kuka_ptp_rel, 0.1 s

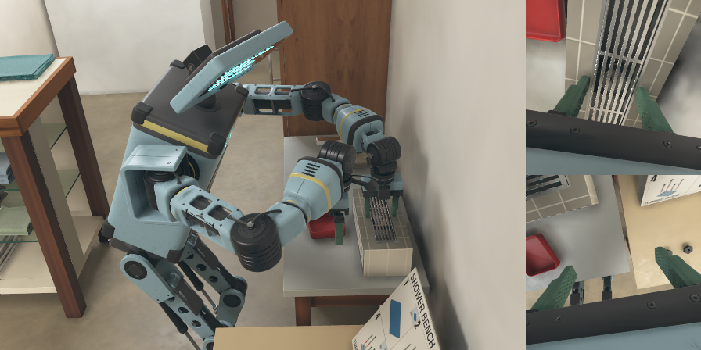R joints 114 42 -78 106 -87 101 -123, 480 -191 201, 0 0 -100, 14 -99 0, 110. L joints 119 0 -103 55 -79 82 -28, 594 -2 110, 0 1 -100, 99 14 0, 66. Torso joints 428. Base. Camera 545 -1333 1087, -18 83 -53, 98 17 -7

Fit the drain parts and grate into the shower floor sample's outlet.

L: PTP_REL {A1 0.85, A2 0.69, A3 0.33, A4 1.45, A5 0.28, A6 0.53, A7 0.71}
